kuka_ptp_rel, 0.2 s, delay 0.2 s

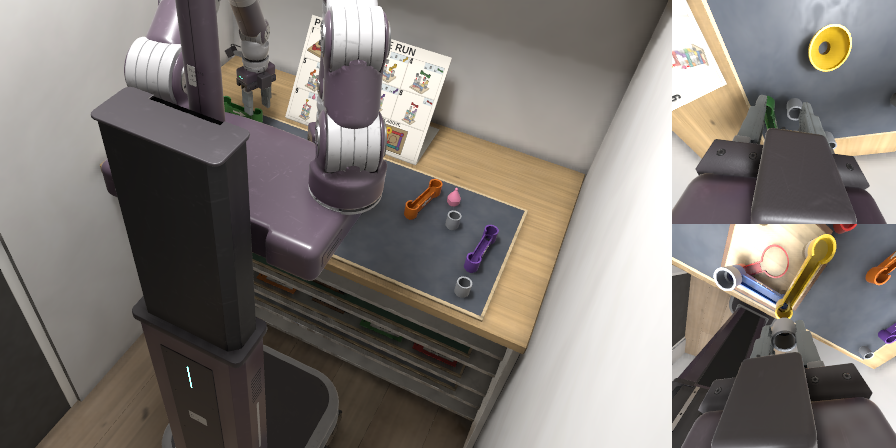R joints -31 17 40 119 -1 3 -9, 275 -58 205, 0 0 -100, 66 -75 0, 33. L joints 12 62 21 67 1 31 -124, 517 283 107, -1 -1 -100, -93 36 1, 48. Torso joints 846. Base. Camera -679 -491 1111, 64 27 -72, 45 -89 6

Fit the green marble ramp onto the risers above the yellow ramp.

R: GRIP(22.9)
L: PTP_REL {A1 3.01, A2 9.91, A3 -6.08, A4 -11.11, A5 -0.05, A6 7.29, A7 3.91}
